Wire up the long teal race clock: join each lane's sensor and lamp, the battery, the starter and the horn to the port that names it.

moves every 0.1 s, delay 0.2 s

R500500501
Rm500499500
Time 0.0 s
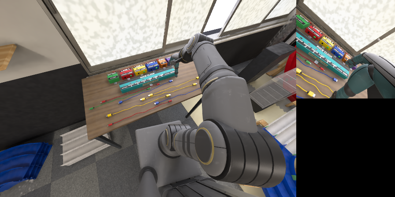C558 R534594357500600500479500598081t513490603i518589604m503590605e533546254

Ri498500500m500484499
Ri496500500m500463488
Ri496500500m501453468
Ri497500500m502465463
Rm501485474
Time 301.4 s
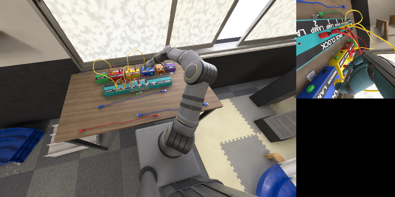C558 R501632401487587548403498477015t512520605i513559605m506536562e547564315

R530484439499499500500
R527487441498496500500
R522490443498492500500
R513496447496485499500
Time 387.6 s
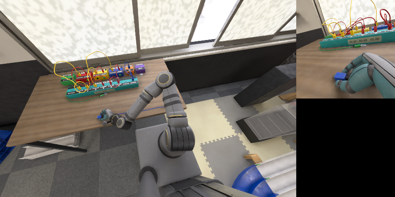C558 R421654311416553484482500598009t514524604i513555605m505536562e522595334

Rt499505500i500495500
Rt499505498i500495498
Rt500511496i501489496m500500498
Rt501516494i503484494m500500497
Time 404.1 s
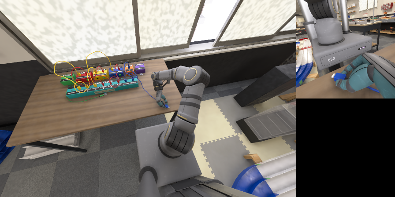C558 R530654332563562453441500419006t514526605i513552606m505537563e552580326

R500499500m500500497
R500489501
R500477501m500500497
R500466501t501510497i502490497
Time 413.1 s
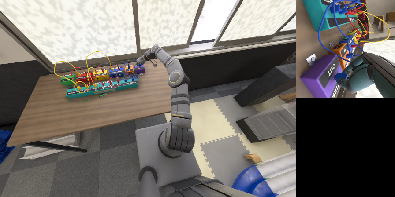C558 R482640423486587548403496478003t513529603i513551605m506538553e537593334

R501512500498502501500
R501513501499501501500
R501514501t505531483i507467480
hold
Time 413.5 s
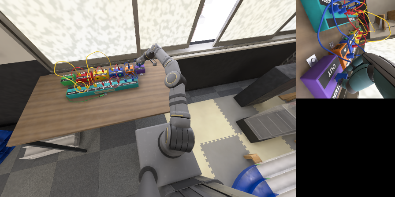C558 R482641423486588546402496479003t512529603i513551605m506538553e534595335

hold
hold
R500505501t504525489i505474487
R500501500t502509497i502490497
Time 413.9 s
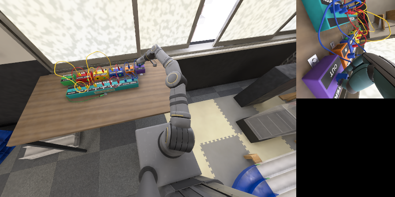C558 R482642423486588546402495480003t511529603i513551605m506538553e535596335

R500501500t500499500i500501500
R500501500t500499500
Rt500499500i500501500
Rt500499500i500502500
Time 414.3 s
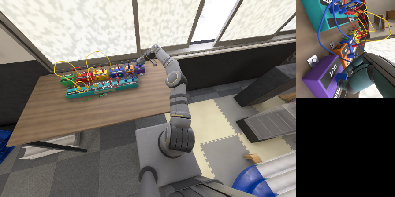C558 R482641423486588545402495480006t511527603i513553605m506538553e535595334

Rt501494500i500505500m500500501
Rt501493501i499506500m500499505
Ri499503500
Rt501498501i500501500m499500505
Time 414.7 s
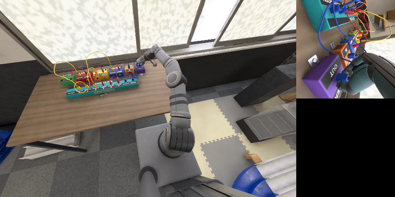C558 R482642423486588545402495480011t511524604i513556605m506538553e535595334

Rm499500502
R501499500m500500502
R503497497m500500502
R506493494
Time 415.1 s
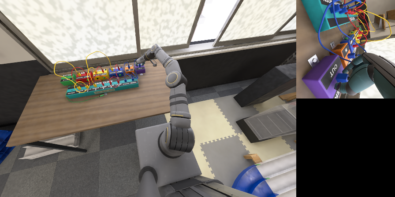C558 R482642423486588545402495480015t512520605i513558605m505537558e535595334

R511484487m500500502
R514476480m500500502
R517471471
R519472463
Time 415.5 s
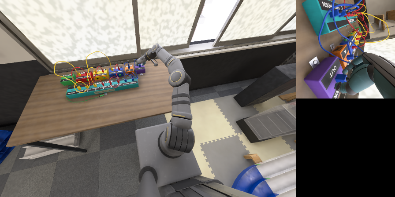C558 R484639420486588545402495480015t512520605i513558605m505537561e539592333

R521476454m500500501
R522479447
R523482442
R523483440
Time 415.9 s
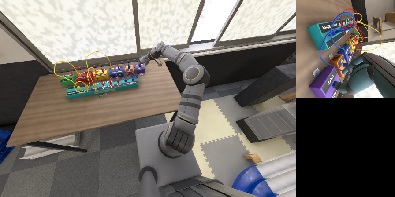C558 R490629407486588546402495480015t512520605i513558605m505537562e550577324

R523483440
R523484441
R520486448
R516489457
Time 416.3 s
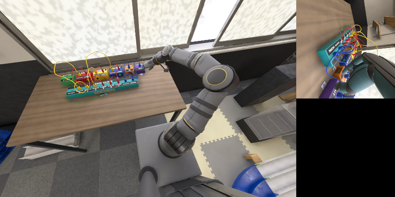C558 R498623387486588546402495480015t512520605i513558605m505537562e561564307

R510493473
hold
hold
hold
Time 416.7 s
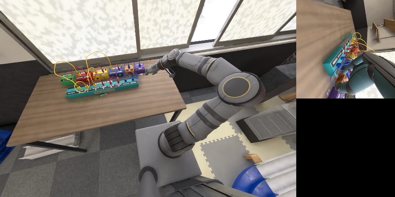C558 R503620374487588546402496480015t512520605i513558605m505537562e564557292

hold
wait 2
B500503500
B500510500
B499519500
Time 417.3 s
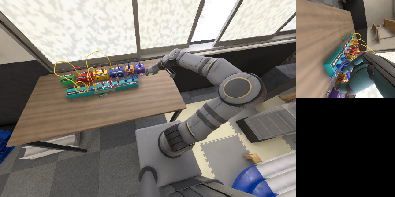C558 R503620373486588545402495480015t512520605i513558605m505537562e565557291

B498526500
B498533499
B498540499
B498547499
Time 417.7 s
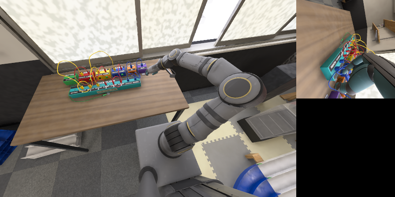C558 R503620373486588545402495480015t512520605i513558605m505537562e564557291

B498553500
B498559499
B497564499
B497568499
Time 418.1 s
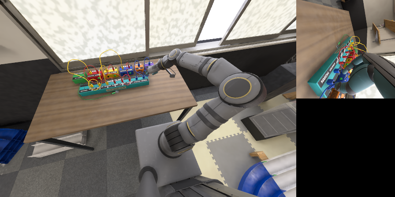C558 R503620373486588545402495480015t512520605i513558605m505537562e564557291

B496571499
B497573499
B497575499
B497577499
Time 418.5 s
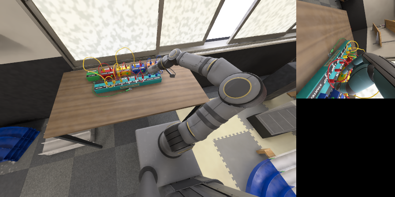C558 R503620373486588545402495480015t512520605i513558605m505537562e564557291

B496577499
B496576499
B496574499
B497572499
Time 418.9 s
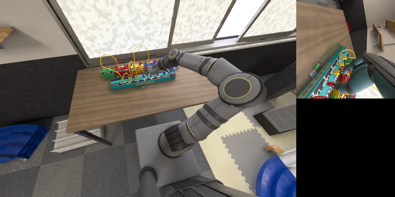C558 R503620373486588545402495480015t512520605i513558605m505537562e565557291

B497569499
B497565499
B497560499
B498555499
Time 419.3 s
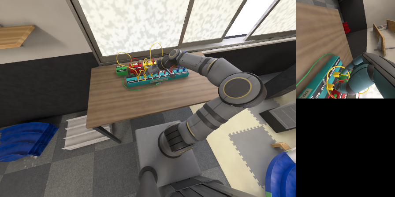C558 R503620373486588545402495480015t512520605i513558605m505537562e565557291

B498549499
B498543500
B498536500
B499529500
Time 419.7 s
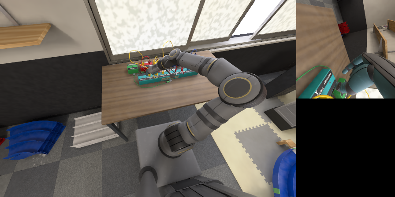C558 R504620373486588545402495480015t512520605i513558605m505537562e565557291

B499521499
B499514500
hold
hold
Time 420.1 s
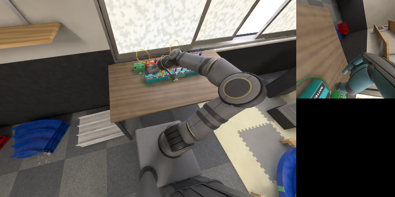C558 R504620373486588545402495480015t512520605i513558605m505537562e565557291

hold
hold
hold
R499501498496505499500t500504500i500497500
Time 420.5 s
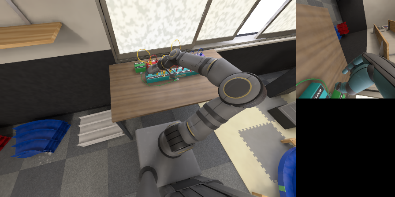C558 R503620373486588545402495480015t512520605i513558605m505537562e564557291

R498502495491510498500t500506499i500495499
R497504491485516498500t502517495i502484495m500500498
R496505489481520498500t500504499i500497499m499500500
R496507489479522499500t501511497i501490497m500500499
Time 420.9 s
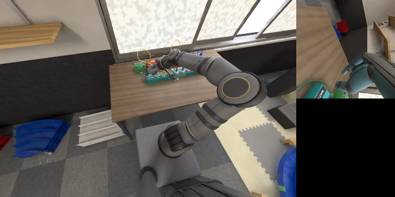C558 R503620372490591541401495486009t513525604i513554605m505537562e563555291

R496508491479524500500t499492502i499507502m500500501
R495509493480525502500i499506502
R495511496482527503500
R493512500486528503500
